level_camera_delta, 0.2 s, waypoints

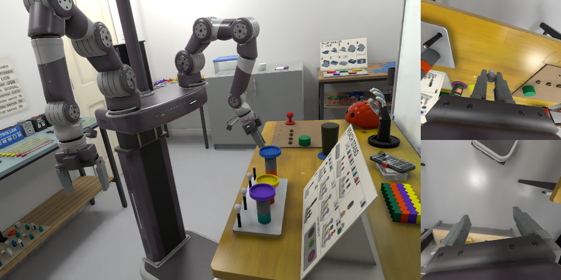R -405 382 712, -1 100 -1, 100 1 1, 94. L 156 507 1159, 39 92 -8, 24 -1 97, 20. Base. Camera 1364, -5 37 93, 99 13 0

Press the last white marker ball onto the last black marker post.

R500500500500500500500 L481494450499503501480 B500500500
